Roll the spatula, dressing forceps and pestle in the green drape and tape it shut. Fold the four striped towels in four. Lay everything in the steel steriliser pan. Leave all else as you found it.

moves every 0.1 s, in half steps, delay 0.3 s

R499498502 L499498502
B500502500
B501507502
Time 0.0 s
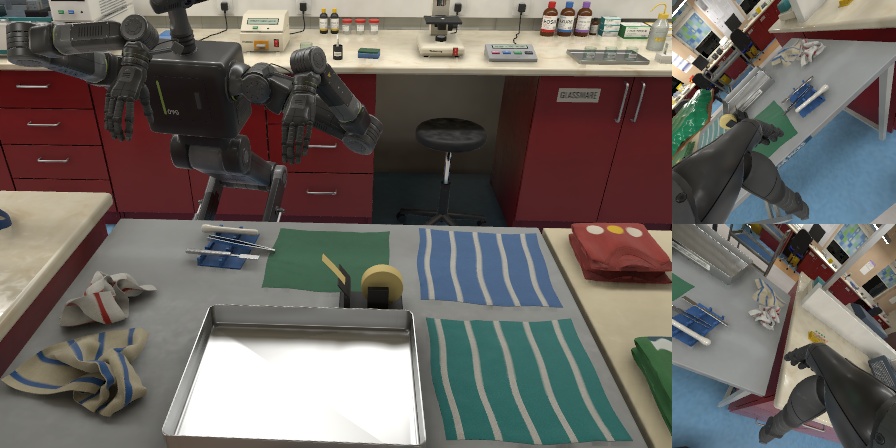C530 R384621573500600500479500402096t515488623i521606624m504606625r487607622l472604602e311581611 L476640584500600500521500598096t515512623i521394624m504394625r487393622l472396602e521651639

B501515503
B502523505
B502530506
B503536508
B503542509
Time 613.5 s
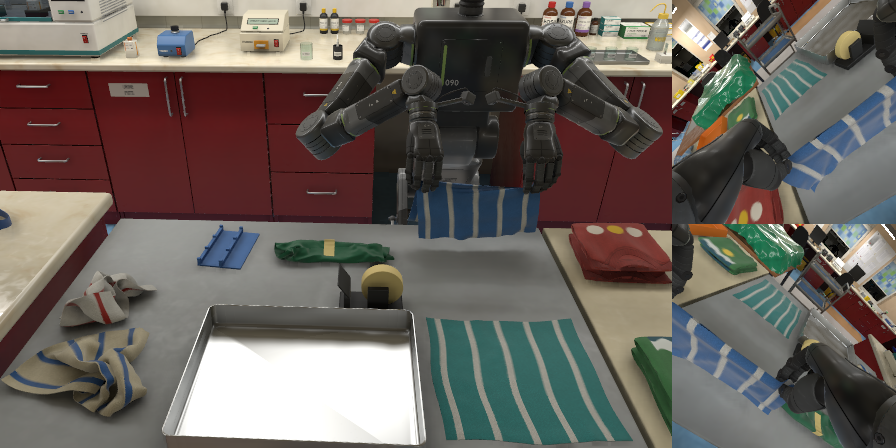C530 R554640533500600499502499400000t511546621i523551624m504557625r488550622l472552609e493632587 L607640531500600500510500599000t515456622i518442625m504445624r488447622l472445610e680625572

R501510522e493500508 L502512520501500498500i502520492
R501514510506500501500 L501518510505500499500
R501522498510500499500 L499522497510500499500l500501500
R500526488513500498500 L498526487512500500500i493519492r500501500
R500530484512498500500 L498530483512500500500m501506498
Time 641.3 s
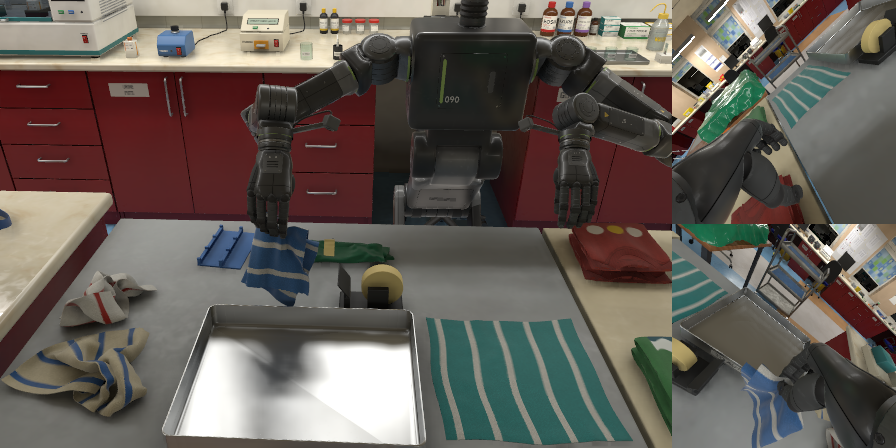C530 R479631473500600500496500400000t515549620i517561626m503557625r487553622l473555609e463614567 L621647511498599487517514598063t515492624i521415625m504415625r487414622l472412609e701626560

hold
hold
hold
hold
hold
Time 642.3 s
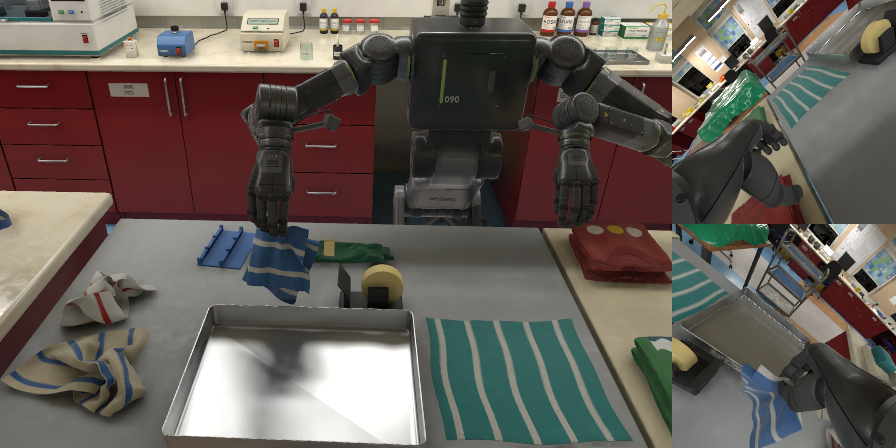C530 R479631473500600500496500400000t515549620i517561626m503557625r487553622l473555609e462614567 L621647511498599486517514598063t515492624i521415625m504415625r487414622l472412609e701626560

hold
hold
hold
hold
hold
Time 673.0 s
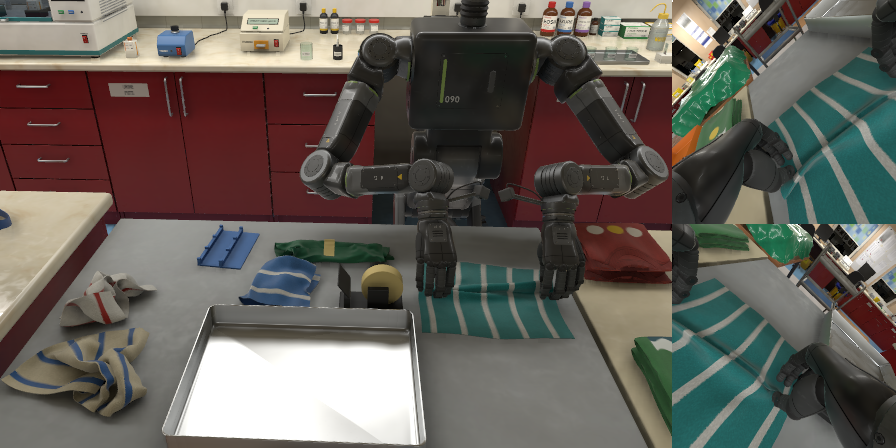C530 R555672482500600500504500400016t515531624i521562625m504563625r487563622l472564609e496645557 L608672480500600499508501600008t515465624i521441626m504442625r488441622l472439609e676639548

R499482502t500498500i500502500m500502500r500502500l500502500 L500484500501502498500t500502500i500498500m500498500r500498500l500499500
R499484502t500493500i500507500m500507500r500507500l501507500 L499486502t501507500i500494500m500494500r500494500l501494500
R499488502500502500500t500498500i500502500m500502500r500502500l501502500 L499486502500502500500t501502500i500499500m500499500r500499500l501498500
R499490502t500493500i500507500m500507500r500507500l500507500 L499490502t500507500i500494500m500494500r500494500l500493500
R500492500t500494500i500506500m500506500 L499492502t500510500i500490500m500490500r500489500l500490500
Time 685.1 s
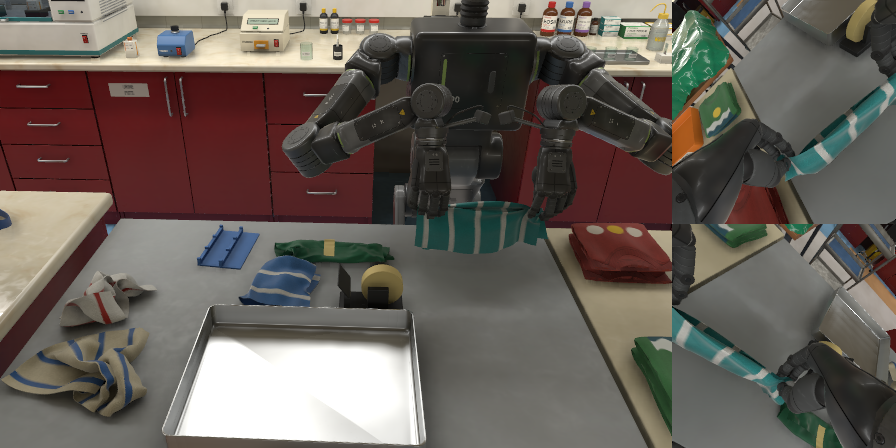C530 R554643514501594534502534406000t515548620i523559625m504558624r487554622l473556609e487624546 L607643511502595533510467594000t515452621i526443626m503443626r488450622l472449610e680618537

R501504531514500499500e489484498 L502502533514500499500e508484498
R500502523512500500500e491488499 L501502526512500500500e507486500
R501502519509500501500e493488500 L501502519509500501500e505488499
R500498512 L501500510504500500500e504490500
R499498506503500499500
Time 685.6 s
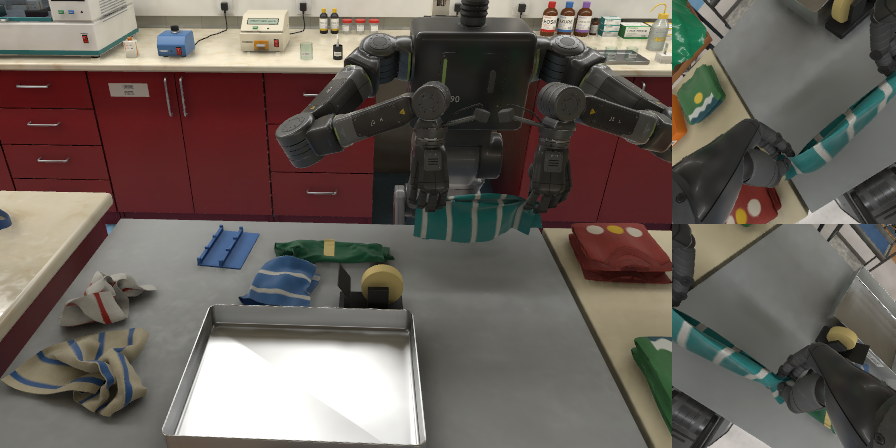C530 R555644523502588547502547412000t515548620i523559625m504558624r487554622l473556609e484618546 L607644521502588547509453588000t515452621i525443626m504443626r488451622l472449610e683612537

L501498503
hold
hold
hold
hold
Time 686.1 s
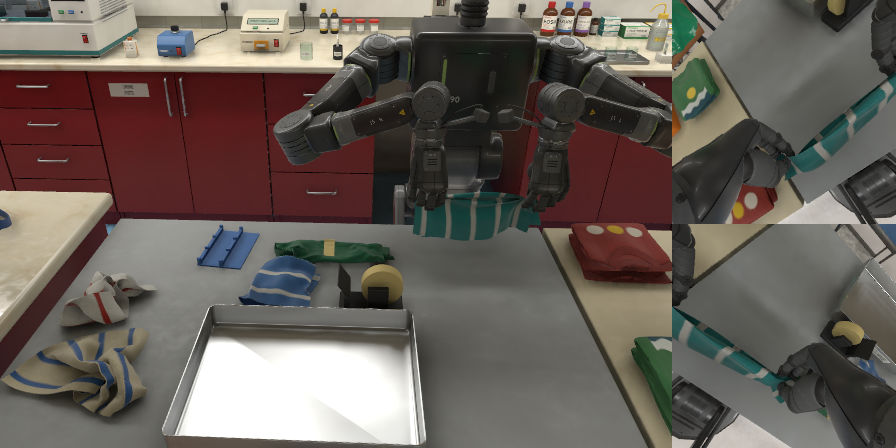C530 R555644526502586551502551414000t515548620i523559625m504558624r487554622l473556609e483617546 L608644523502586550509450586000t515452621i525443626m504443626r488451622l472449610e684610537

hold
hold
R500504500e497494501 L500504500502500501500
R499508497502500501500e496490500 L499508497503500499500e503492499
R500514493503500499500e493488500 L501514494504500500500e504488500
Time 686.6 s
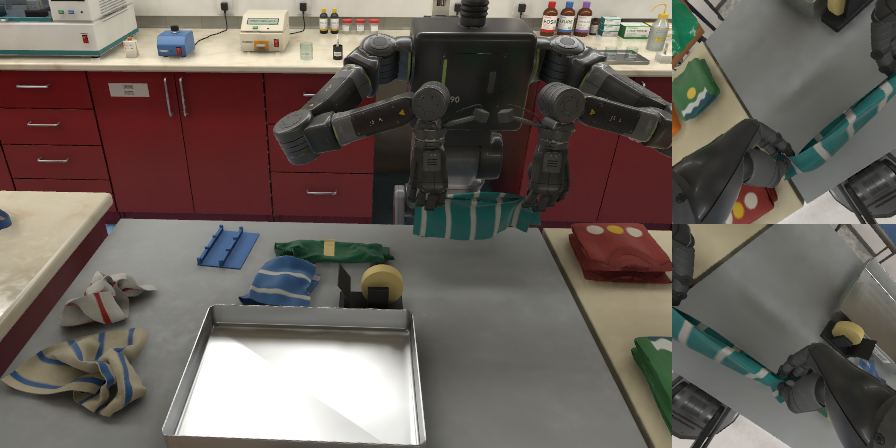C530 R555644526502586551502551414000t515548620i523559625m504558624r487554622l473556609e483617546 L608644523502586550509450586000t515452621i525443626m504443626r488451622l472449610e684610537

R499518490505500499500e496490500 L502518489504500500500e503490499
R499524486505500499500e494488499 L502524485507500500500
R499528481505500499500e494486499 L500526479507500500500
R499530478505500499500e499492497 L500528479507500500500
R497528477504500500500 L499528478504500500500
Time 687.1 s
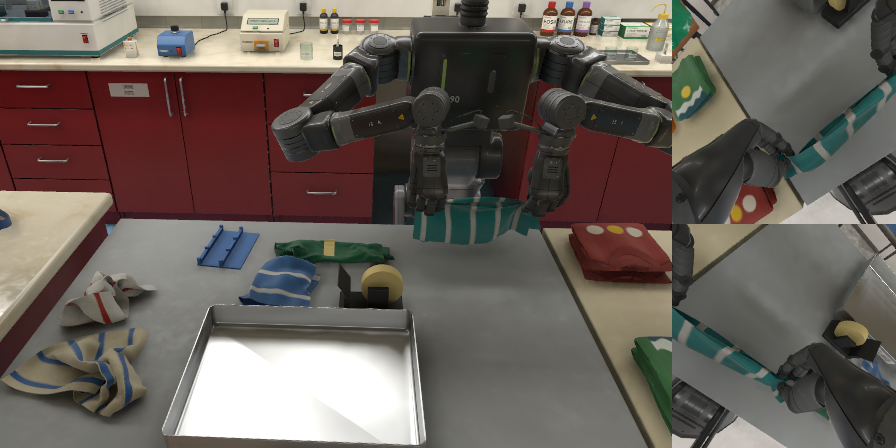C530 R555647524502585553502553415000t515548620i523559625m504558624r487554622l473556609e482615546 L608647522502585553509447584000t515452621i525443626m504443626r488451622l472449610e684609537

R499528478504500500500 L499530478504500500500
R499526478504500500500 L500528477504500500500
R500526477 L501526475504500500500
R498526476503500499500 L501526475504500500500
R499526474504500500500 L501526475
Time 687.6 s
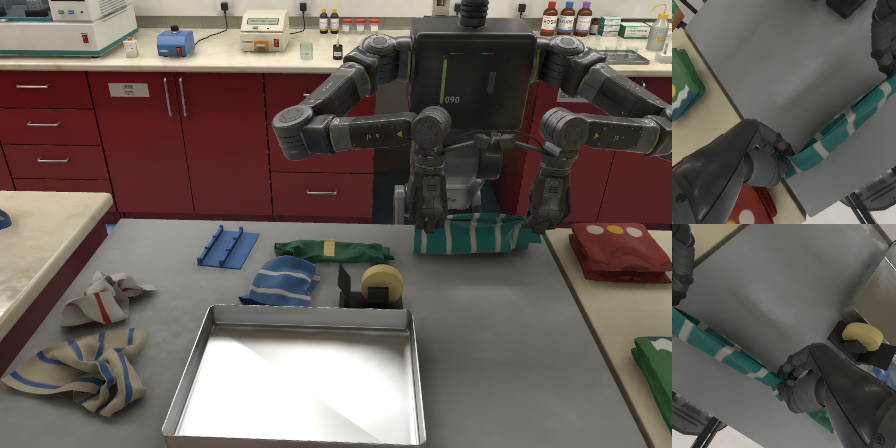C530 R555654519502582558503558418000t515548620i523559625m504558624r487554622l473556609e482614545 L607654517503582558509442581000t515452621i525443626m504443626r488451622l472449610e683612536

R499526474504500500500 L498526476503500499500
R499524474503500499500 L499524474503500499500
R497524473 L499522474
R497522473l500499500 L500522472
R497522473500500500500 L499522474500500500500
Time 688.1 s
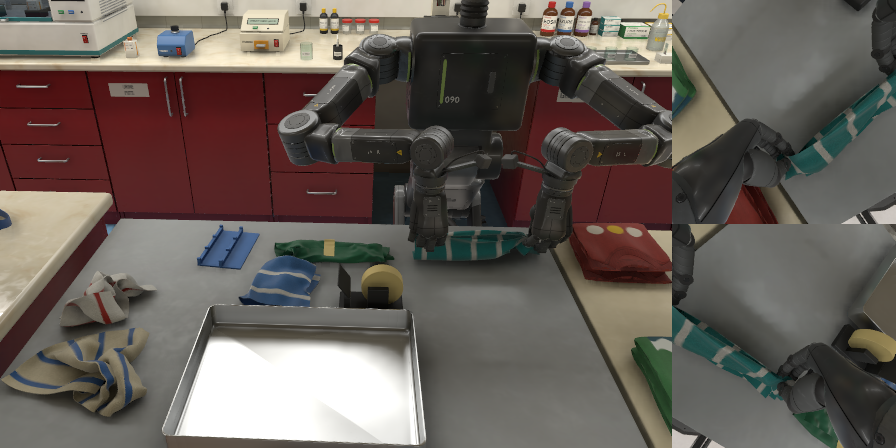C530 R554661512502579561503561421000t515548620i523559625m504558624r487554622l473556609e485616544 L607661510503579561509439579000t515452621i525443626m504443626r488451622l472449610e680614535

R498520471 L500522472
R498520471 L498520471
R498518471 L499518469
R498516471 L498516471
R497512473 L499512474
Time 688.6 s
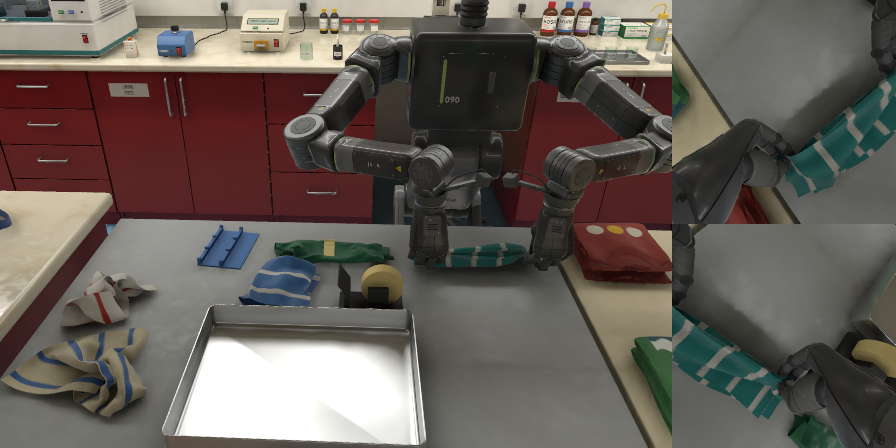C530 R554667505503579562503562421000t515548620i523559625m504558624r487554622l473555609e488618542 L607667503503578562509438578000t515452621i525443626m504443626r488451622l472449610e676616534

R500510477 L500510477
R499506481 L501506482
R498504487 L500504488
R499500495 L500500496
hold
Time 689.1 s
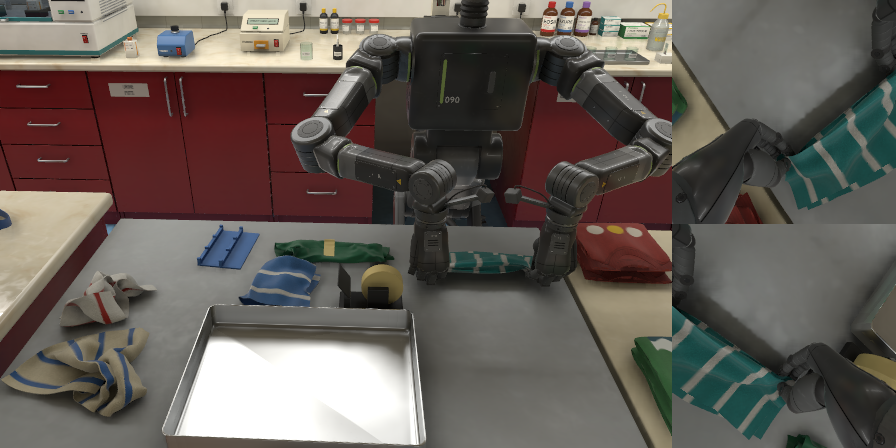C530 R554671498503579562503562421000t515548620i523559625m504558624r487554622l473555609e492619540 L607671496503578562509438578000t515452621i525443626m504443626r488451622l472449610e672617532

hold
Rt504521488i496481492
Rt503515493i497484494m500495498 Lt503482490i495518492m501510495r500498500l500498500
Rt503511495i498486495m500496498 L500496500t501498499i496509496m501504497r500495500l500495500
R499496502t503508497i499488496m500497499 Lt500510503i496502499m501501499r500492500l500493500
Rt502506498i499489497 Lt500511503i496501499m501500499
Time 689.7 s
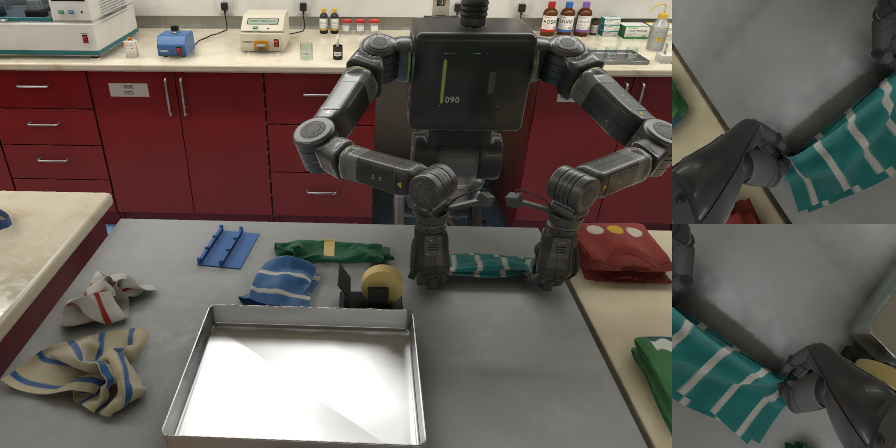C530 R554672496503579562503561421000t514548620i522559625m504558624r487554622l473555609e493619540 L607672494503579562509438578000t515452621i525443626m504443626r488451622l472449610e671617532

Rt502505499i499490497m500498500 L501498503t500511503i496502499l500497500
Rt502504499i499491497 Lt500509501i497500499m500499499r500497500l500497500
Rt502501500i499493498m500499500r500501500l500502500 Lt499507501i498499499m500498500l500497500
Rt501494502i499497499m501500500r500504500l500504500 Li499499499m500497500
Rt501489502i500499499m500501500r500505500l500505500 Lt500499500
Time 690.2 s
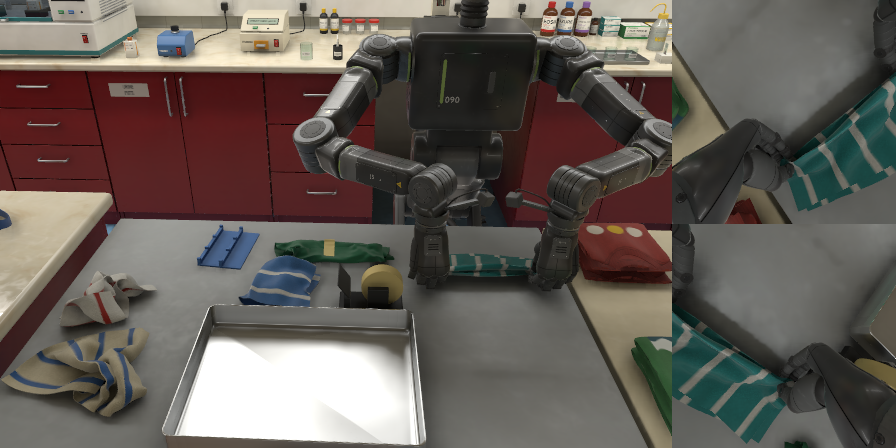C530 R553672496503579562503561421000t514547621i522559626m504558625r487554622l473555609e493619540 L607671494503579562509438578005t515463624i522443626m504443625r488443622l472442610e671617532

Rt501490502r500504500l500504500 Lt500497499
Rt500493501i500501500 Lt500496499
Rt500495501i500503501m500503501r500503500l500503500 L499496502t500500499i500498500m500496500r500497500l500498500
R502496501t500497500i500503500m500503500 Lt500501500m500496501e499492497
Rt500498500i500503500m500503500r500503500l500503500 Lt500504500i500496500m500494501r500496500l500496500
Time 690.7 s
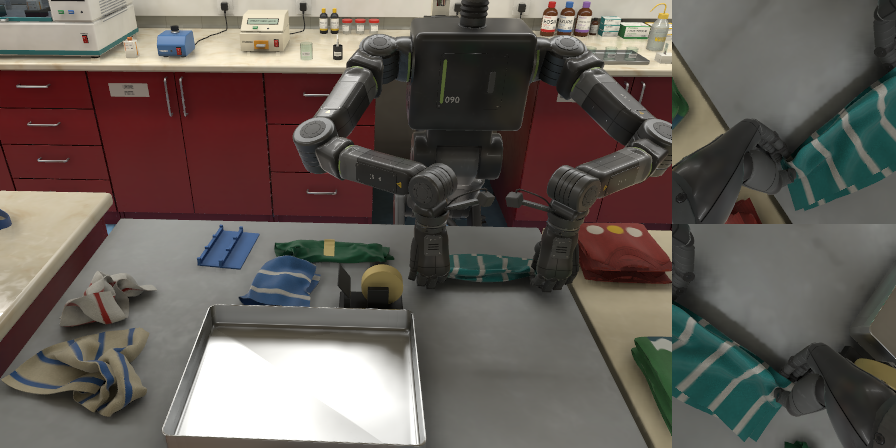C530 R553672496503579562503561421006t515537624i521558625m504558625r487558622l473560609e493619540 L607672494503579562509438578012t515468625i520440625m504441625r488441622l472439610e671617532

R500496500495500501500t500498500i500503500m500503500r500503500l500503500 L500496500495500501500m500495501
R499496497488500500500t500498500i500503500r500503500l500503500 L499494497490500501500t500504500i501496500m500494500r500497500l500496500
R500494496486500501500t500496500i500503500m500503500r500504500l500503500 L500494496486500501500r500497500
R500494496486500501500t500497500r500502500 L500496496486500501500t500503500i501496500m501495500r500496500l500496500
R500496496486500501500t500496500i500504500m500504500r500504500l500504500 L500496496486500501500t500503500i500496500
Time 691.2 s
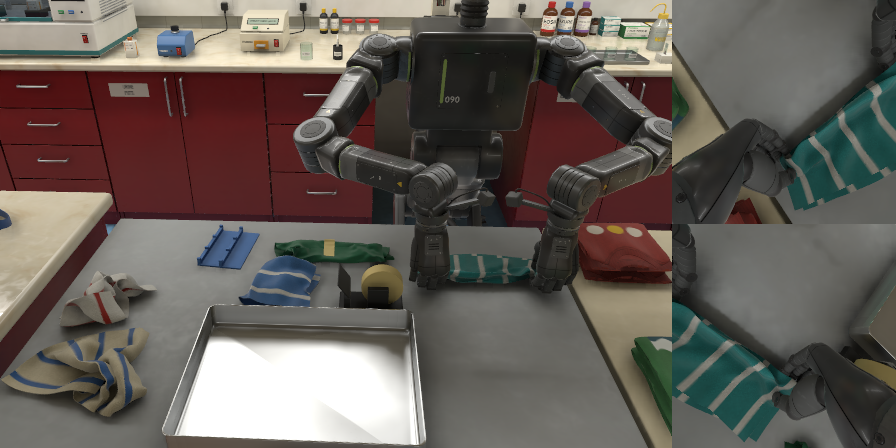C530 R554671496502579561503561421015t515532624i521562625m504562625r487562622l473564609e493619540 L607671494502579561509439579019t515469624i520436625m504436625r488437622l472435610e671616532

R499496495487500499500i500503500m500502500r500502500l500503500 L499496495486500501500t500503500i500496500m500496500r500497500l500497500
R499496490484500500500t500497500i500503500m500503500r500503500l500503500 L499494490483500502500m500498500
R499494486481500501500i500502500r500502500l500502500 L499494486481500501500t500502500i500498500r500498500l500498500
R498494483480500502500t500498500i500502500m500502500r500502500l500502500 L500492484479500500500t500502500
R498492483478500501500t500497500i500502500m500502500r500502500l500503500 L498492483479500500500t500503500i500498500m500499500r500498500l500498500
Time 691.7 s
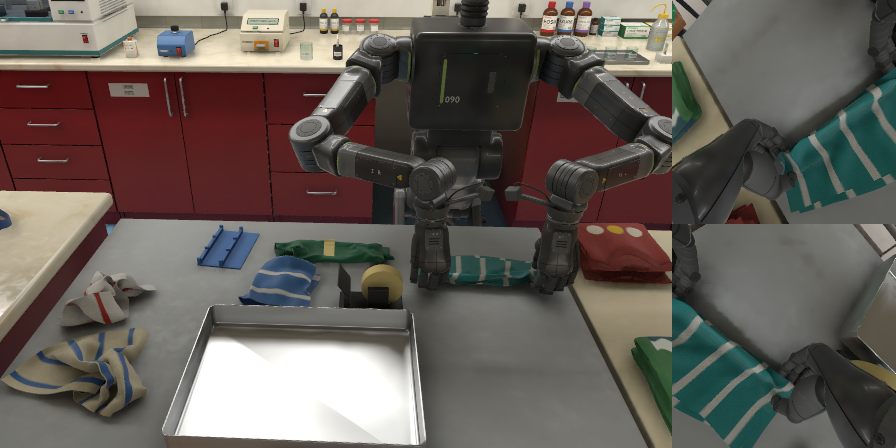C530 R554671494502586551502551414025t515527624i521567625m504567625r487567622l472569609e491619541 L607671492502586551510449585029t515474624i521430625m504429625r487432622l472430610e674616533

R498492483479500500500i500502500m500502500l500502500e491496504 L498492483478500501500i499499500
R499492486481500501500r500502500e491494504 L500492484480500502500l500498500
R499492490486500501500e492492502 L502492489486500501500m500501500
R500490493488500500500t500499500i500501500m500501500l500501500e495496501 L501492494490500501500r500499500
R500486496488500500500 L499488497490500501500i500500501
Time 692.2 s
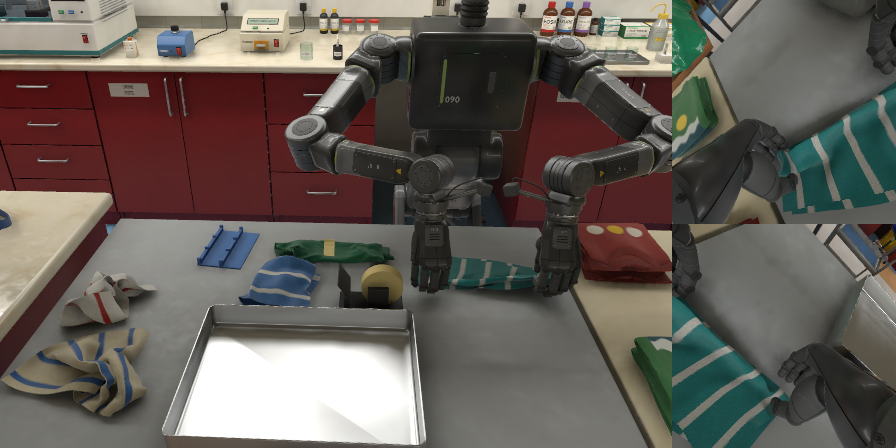C530 R553670489501593536502536407032t515523624i521570625m504570625r487570622l472573609e488618543 L606670487502593536510464593035t515477624i521427625m504427625r487429622l472427610e676616534

R501480498487500499500t500498500i500502500m500502500r500501500l500502500 L499482497487500499500t500502501i500499501m500500499r500498500l500499500
R500474500484500500500 L498474499484500500500t500502500
R499468502481500501500t500497500i500503500m500503500r500503500l500503500 L499466502481500501500t500503500i500498500m500498500r500497500l500497500
R499460506480500502500i500502500 L500460507480500502500
R500456512480500502500t501498500i500502500m500502500r500503500l500502500 L502456513480500502500t501502500i500497499m500497500l501497500
